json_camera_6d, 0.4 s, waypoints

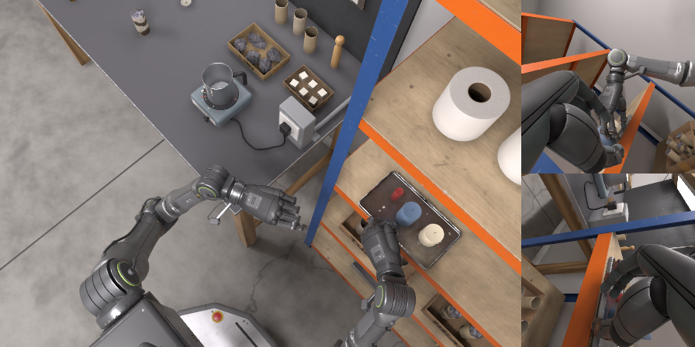R 344 171 1294, 52 -16 84, -56 -80 19, 40, tips 18 27 148, 28 84 149, 8 85 149, -12 48 79, -25 46 71. L 93 134 1266, 78 34 53, -49 -18 85, 24, tips 18 -27 148, 18 -85 149, 8 -52 88, -12 -48 78, -25 -47 71. Camera 1448, -2 -34 -94
{"right": {"position": [0.344, 0.171, 1.294], "rotation": [-0.641, 0.571, 0.513, -0.562, -0.804, 0.193], "gripper": 0.040, "thumb": [0.018, 0.027, 0.148], "index": [0.028, 0.084, 0.149], "middle": [0.008, 0.085, 0.149], "ring": [-0.012, 0.048, 0.079], "little": [-0.025, 0.046, 0.071]}, "left": {"position": [0.093, 0.134, 1.266], "rotation": [-0.384, 0.923, -0.026, -0.494, -0.182, 0.850], "gripper": 0.024, "thumb": [0.018, -0.027, 0.148], "index": [0.018, -0.085, 0.149], "middle": [0.008, -0.052, 0.088], "ring": [-0.012, -0.048, 0.078], "little": [-0.025, -0.047, 0.071]}}

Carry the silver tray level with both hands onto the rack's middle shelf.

{"right": {"position": [0.363, 0.149, 1.301], "rotation": [-0.640, 0.569, 0.516, -0.562, -0.805, 0.191], "gripper": 0.040, "thumb": [0.018, 0.026, 0.148], "index": [0.028, 0.084, 0.149], "middle": [0.008, 0.085, 0.149], "ring": [-0.012, 0.048, 0.079], "little": [-0.025, 0.046, 0.071]}, "left": {"position": [0.093, 0.134, 1.266], "rotation": [-0.385, 0.923, -0.026, -0.495, -0.183, 0.849], "gripper": 0.024, "thumb": [0.017, -0.027, 0.148], "index": [0.018, -0.085, 0.149], "middle": [0.008, -0.051, 0.088], "ring": [-0.012, -0.048, 0.078], "little": [-0.025, -0.047, 0.071]}}
